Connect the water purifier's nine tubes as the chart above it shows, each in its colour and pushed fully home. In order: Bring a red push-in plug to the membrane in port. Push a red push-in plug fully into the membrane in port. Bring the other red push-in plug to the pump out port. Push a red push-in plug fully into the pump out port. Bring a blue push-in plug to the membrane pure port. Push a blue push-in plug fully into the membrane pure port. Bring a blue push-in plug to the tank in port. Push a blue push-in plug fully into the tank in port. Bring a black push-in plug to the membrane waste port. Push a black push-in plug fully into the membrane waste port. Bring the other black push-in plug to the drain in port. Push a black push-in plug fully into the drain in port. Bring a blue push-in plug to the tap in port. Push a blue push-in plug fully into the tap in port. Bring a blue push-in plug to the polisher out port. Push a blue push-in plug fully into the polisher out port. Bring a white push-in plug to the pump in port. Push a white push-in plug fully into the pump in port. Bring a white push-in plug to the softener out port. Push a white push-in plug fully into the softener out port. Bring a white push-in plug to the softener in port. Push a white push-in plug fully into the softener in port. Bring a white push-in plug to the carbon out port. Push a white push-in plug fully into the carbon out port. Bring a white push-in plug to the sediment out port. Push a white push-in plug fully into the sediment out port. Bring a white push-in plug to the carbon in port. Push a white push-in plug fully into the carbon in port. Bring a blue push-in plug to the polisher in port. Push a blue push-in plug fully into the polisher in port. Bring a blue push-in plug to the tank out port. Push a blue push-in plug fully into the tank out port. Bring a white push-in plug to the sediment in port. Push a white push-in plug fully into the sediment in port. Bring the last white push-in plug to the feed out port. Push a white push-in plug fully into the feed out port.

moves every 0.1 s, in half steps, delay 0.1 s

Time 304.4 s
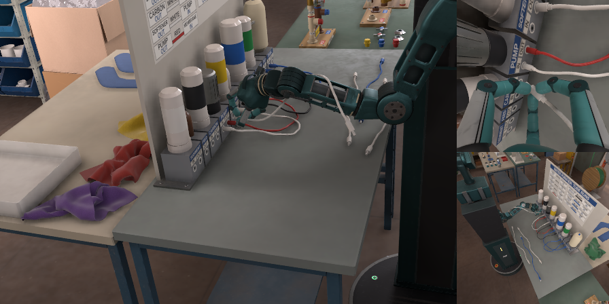C530 R488693620455582535564557449011t500487637i512507637m487507637e589672579

Rt500505497 B510500499
B510500499
B510500499
B510500499
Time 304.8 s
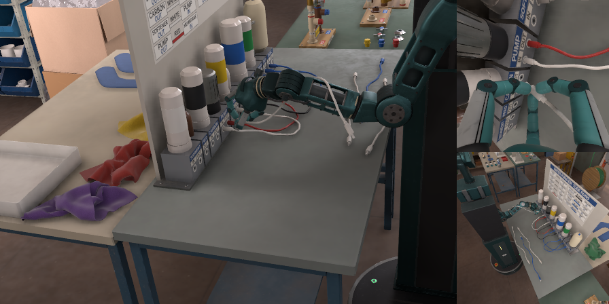C530 R487693617455582536564557449011t500488637i512507637m487507637e587672575

B510500499
B509500499
B508500499
B507500499
